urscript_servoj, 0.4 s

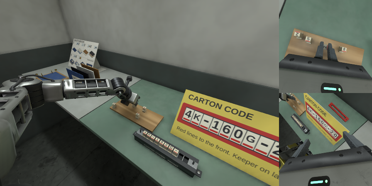R joints 72 73 -40 106 -75 86 -15, 447 -291 314, 40 47 -79, 77 -64 0, 110. L joints 71 60 -86 93 -123 49 41, 572 323 51, 58 -3 -82, -6 -100 0, 14. Torso joints 403. Base. Head 29 34. Camera 118 42 475, 73 40 -56, 48 -88 0
servoj([1.2568, 1.2663, -0.6946, 1.8521, -1.3071, 1.5080, -0.2592]) # right
rq_move(0) # right
servoj([1.2443, 1.0480, -1.5049, 1.6241, -2.1445, 0.8566, 0.7187]) # left
rq_move(222) # left
set_torso([0.403])
set_base([0.000, 0.000, 0.0000])
set_head([0.4986, 0.5883])

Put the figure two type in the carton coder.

servoj([1.3163, 1.1155, -1.4611, 1.7658, -1.9322, 0.8957, 0.4020]) # left
rq_move(231) # left
set_base([0.000, 0.000, 0.0001])
